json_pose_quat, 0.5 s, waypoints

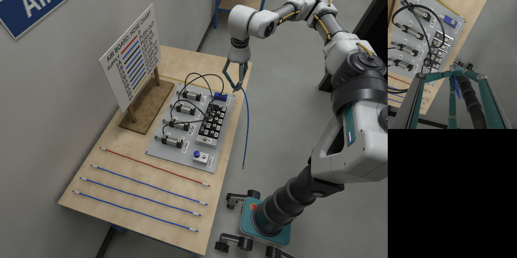R 370 -291 1154, -8 2 -100, -100 4 8, 4, tips 0 -7 199, 6 4 200, -8 5 201. Base. Camera 330 417 1841, 18 -53 -83, -95 -31 -1
{"arm": {"position": [0.370, -0.291, 1.154], "rotation": [0.022, 0.692, -0.721, -0.038], "gripper": 0.004, "thumb": [0.000, -0.007, 0.199], "index": [0.006, 0.004, 0.200], "middle": [-0.008, 0.005, 0.201]}, "base": [0.000, 0.000, 0.000]}

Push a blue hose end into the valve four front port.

{"arm": {"position": [0.394, -0.318, 1.067], "rotation": [0.003, 0.698, -0.716, 0.000], "gripper": 0.000, "thumb": [0.000, 0.001, 0.197], "index": [-0.004, -0.003, 0.195], "middle": [0.003, -0.002, 0.196]}}
